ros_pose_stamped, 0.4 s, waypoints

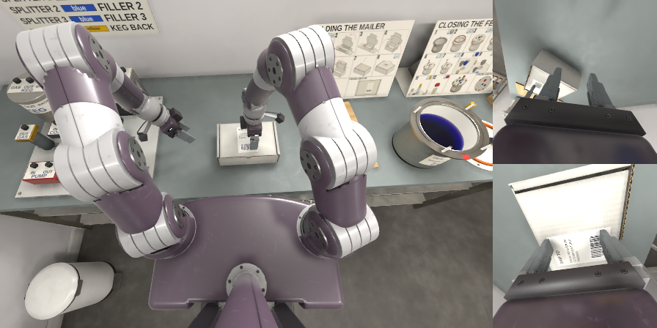R 430 -25 84, 3 0 -100, -100 -7 -3, 90. L 416 217 121, 8 -43 -90, 87 47 -15, 50. Base. Head 0 66. Camera 1 1 781, 41 0 -91, 0 -100 0
right_pose: {position: {x: 0.4301, y: -0.0248, z: 0.0845}, orientation: {x: -0.733, y: 0.680, z: -0.011, w: 0.010}}
right_gripper: {position: 0.0900}
left_pose: {position: {x: 0.4160, y: 0.2170, z: 0.1215}, orientation: {x: 0.485, y: 0.846, z: -0.171, w: 0.144}}
left_gripper: {position: 0.0499}
base: {forward: 0.0000, left: 0.0000, turn_left: 0.000}
head: {pan: -0.001, tilt: 1.152}

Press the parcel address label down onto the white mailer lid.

right_pose: {position: {x: 0.4273, y: 0.0096, z: 0.0896}, orientation: {x: -0.733, y: 0.680, z: -0.006, w: 0.006}}
right_gripper: {position: 0.0898}
left_pose: {position: {x: 0.4166, y: 0.2171, z: 0.1215}, orientation: {x: 0.485, y: 0.846, z: -0.171, w: 0.144}}
